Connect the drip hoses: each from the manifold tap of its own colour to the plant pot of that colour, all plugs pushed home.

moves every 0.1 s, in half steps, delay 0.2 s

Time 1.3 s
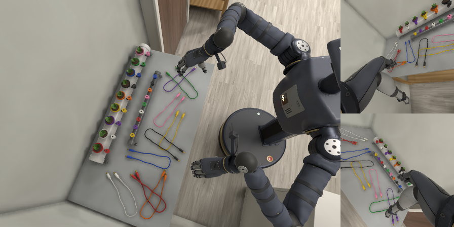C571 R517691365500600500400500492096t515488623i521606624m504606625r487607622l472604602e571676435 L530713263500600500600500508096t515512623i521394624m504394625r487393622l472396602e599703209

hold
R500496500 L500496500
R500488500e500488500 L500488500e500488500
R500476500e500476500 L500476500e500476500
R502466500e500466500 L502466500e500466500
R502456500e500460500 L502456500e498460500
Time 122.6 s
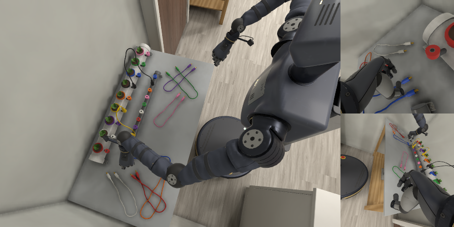C571 R562741411500600500429500430011t518528607i518566608m506544574r490541566l479539560e640650450 L428766275503599515521485597012t517474606i518436606m506457573r490459565l479461559e499694251

L502506508508500498500t500498500i500500501m500500501r500500501
L502506506506500500500
L502510506506498500500i499497501m500500501
L502522504
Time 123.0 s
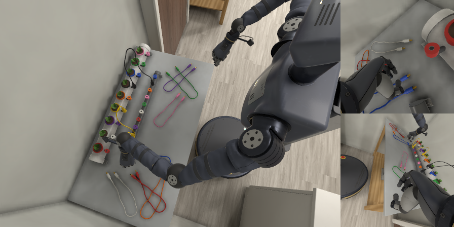C571 R562741411500600500429500430011t518528607i518566608m506544574r490541566l479539560e640650450 L429768277504598520521480596009t517471606i518436608m506457574r490460566l479461559e499695251

L502536502502500498500
L500538500
L500530500
L500520500
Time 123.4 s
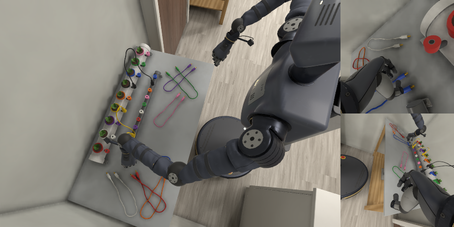C571 R562741411500600500429500429011t518528607i518566608m506544574r490541566l479539560e640650450 L429774278505597522520477595011t517472606i517434608m506457575r490460566l479461559e499697254

L500512498
L500508500
hold
hold
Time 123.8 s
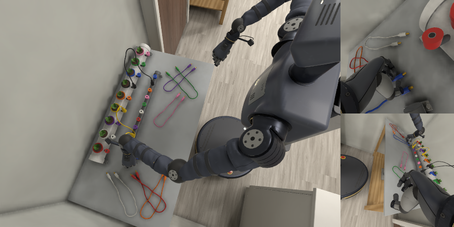C571 R562741411500600500429500430011t518528607i518566608m506544574r490541566l479539560e640650450 L429776277505598522520478595010t517472606i518435607m506457574r490460566l479461559e499697256

Lt500496500i500502501
Lt500495500i500503501
Li500504501
Lt501500500i500504501
Lt500503500i500504501
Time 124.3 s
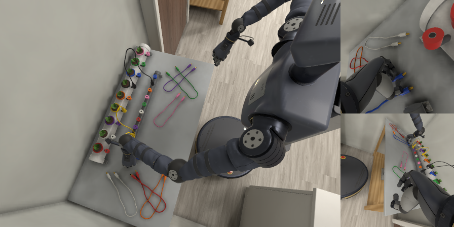C571 R562741411500600500429500429011t518528607i518566608m506544574r490541566l479539560e640650450 L429776277504598521520478596006t517468606i518437607m506457574r490460566l479461559e499697256

Li500504500
Li501505500
hold
Li500504500
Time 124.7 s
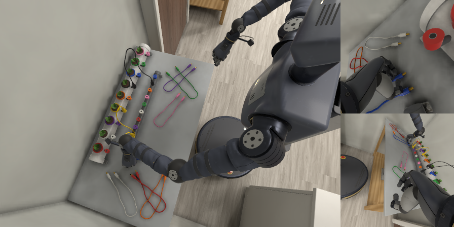C571 R562741411500600500429500429011t518528607i518566608m506544574r490541566l479539560e640650450 L429776277504598521520478596006t517470606i518441608m506457574r490460566l479461559e499697256

Li500504500
Li500504500
L502506504502500500500i500504500
Lt500497499i500502499
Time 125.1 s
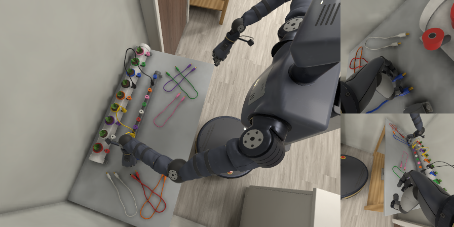C571 R562741411500600500429500429011t518528607i518566608m506544574r490541566l479539560e640650450 L429776277505598521520478596005t517470606i519445607m506457574r490460566l479461559e499697256

Lt501495498i501503498m500500498r500500498l500500499
Lt501494498i501504498m500500497l500500498
Li501506497m500500497r500500497
Lt500495497m500500497l500500498
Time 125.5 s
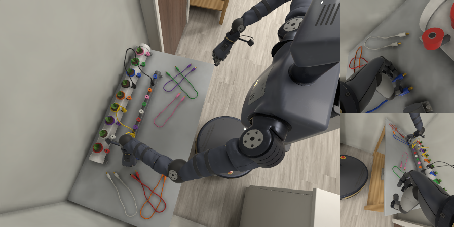C571 R562741411500600500429500430011t518528607i518566608m506544574r490541566l479539560e640650450 L429776277504598522520478595003t518469606i519445608m506456573r490460565l479461559e500697256

Li501508496r500499498l500499498
hold
L502506500t500494496i502509495m500500498r499499498
L502496500
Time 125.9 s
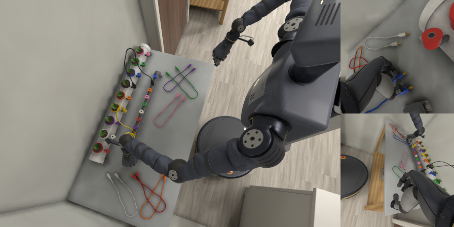C571 R562741411500600500429500430011t518528607i518566608m506544574r490541566l479539560e640650450 L429776278504598522520478595002t518468607i519444608m506456570r491459562l479460556e500697256

L504482500500502498500t500493495i502510494r500499498l500500499e497490484
L504460500500506496500
L508438498498512494500t499492495i502512493m500500499l500500499
L518418497496520492500
